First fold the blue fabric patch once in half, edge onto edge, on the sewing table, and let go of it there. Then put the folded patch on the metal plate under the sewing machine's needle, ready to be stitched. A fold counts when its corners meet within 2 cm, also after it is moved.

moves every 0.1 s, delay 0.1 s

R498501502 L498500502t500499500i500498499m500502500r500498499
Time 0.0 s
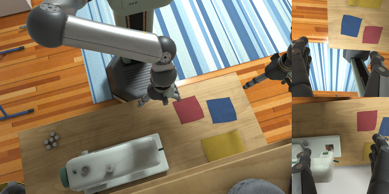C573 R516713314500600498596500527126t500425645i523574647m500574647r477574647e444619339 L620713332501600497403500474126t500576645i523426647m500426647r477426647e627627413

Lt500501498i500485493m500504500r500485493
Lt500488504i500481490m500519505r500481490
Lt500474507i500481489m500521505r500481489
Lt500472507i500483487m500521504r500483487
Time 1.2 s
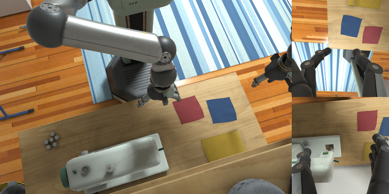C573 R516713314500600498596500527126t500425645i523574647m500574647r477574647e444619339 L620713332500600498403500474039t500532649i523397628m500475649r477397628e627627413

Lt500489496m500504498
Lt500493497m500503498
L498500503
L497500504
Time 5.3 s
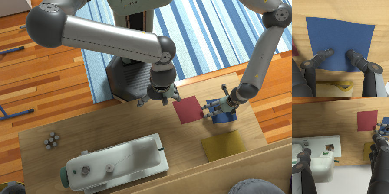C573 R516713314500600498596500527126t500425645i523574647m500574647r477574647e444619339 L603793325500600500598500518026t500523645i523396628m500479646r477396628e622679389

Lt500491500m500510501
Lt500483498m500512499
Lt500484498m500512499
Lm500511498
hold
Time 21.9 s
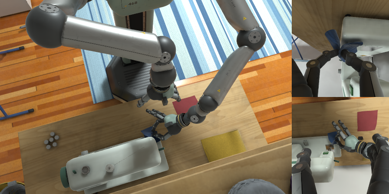C573 R516713314500600498596500527126t500425645i523574647m500574647r477574647e444619339 L515775293429567480527500404002t500510644i523396628m500490646r477396628e599690372

L505507481500500501500
L507505478
L506504481
L502504487501501500500
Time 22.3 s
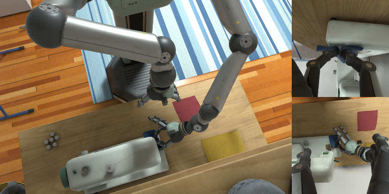C573 R515713314500600499596500527126t500425645i523574647m500574647r477574647e444619339 L518778283428567480527500404002t500509644i523396628m500490646r477396628e591691368

L498505493
L495505498501501501500
L491506506501502501500
hold
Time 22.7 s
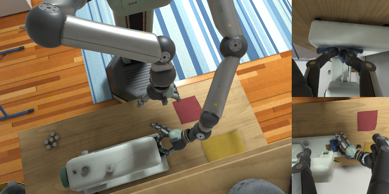C573 R515713314500600498596500527126t500425645i523574647m500574647r477574647e444619339 L520778276428566480527500404001t500508644i523396628m500489646r477396628e583692366

L488505516
hold
Lt500512501m500490500
L487505518t500520501m500489500
Lt500521501m500489500
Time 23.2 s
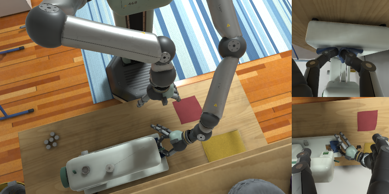C573 R515713314500600498596500527126t500425645i523574647m500574647r477574647e444619339 L520778276428567479527500404006t500511644i523396628m500487646r477396628e583692366

Lt500522502m500487501
Lt500524501m500486501
Lt500526500m500486500
Lt500526499
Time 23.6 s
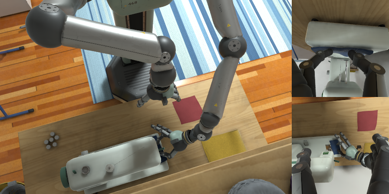C573 R516713314500600498596500527126t500425645i523574647m500574647r477574647e444619339 L520778275429567479528499404039t500531645i523396628m500474647r477396628e583692366

Lt500519499
Lt500503500
Lt500494501
Lt500492501
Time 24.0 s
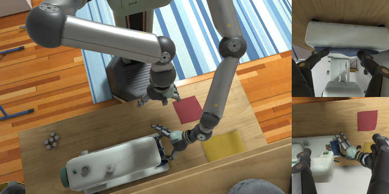C573 R516713314500600498596500527126t500425645i523574647m500574647r477574647e444619339 L520778275429567479528499404060t500546644i523396628m500468646r477396628e583692366

hold
hold
L483505520t500496500
L478505519502504504500
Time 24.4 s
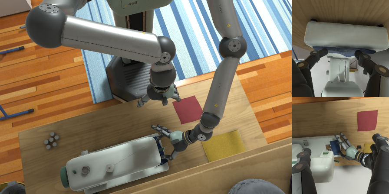C573 R516713314500600498596500527126t500425645i523574647m500574647r477574647e444619339 L521778275429567478528499404057t500540645i523396628m500465646r477396628e583692366

L473504519502504506500
L468504519502504507500
L466504519501504507500
L467503519501505508500
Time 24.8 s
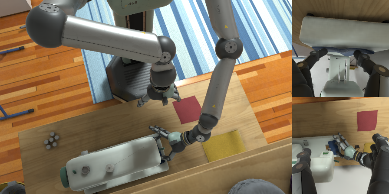C573 R516713314500600498596500527126t500425645i523574647m500574647r477574647e444619339 L516778274424561477528499404056t500538645i523396628m500464646r477396628e580695366

L467502521501505508500
L471502522
hold
hold
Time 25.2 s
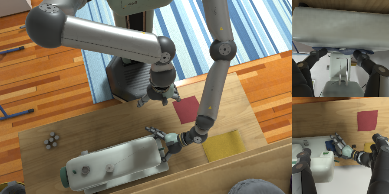C573 R515713314500600498596500527126t500425645i523574647m500574647r477574647e444619339 L513779273421557477527499404055t500537645i523396628m500464646r477396628e576698365

hold
L482496524
L486489523
L497483522502503499500
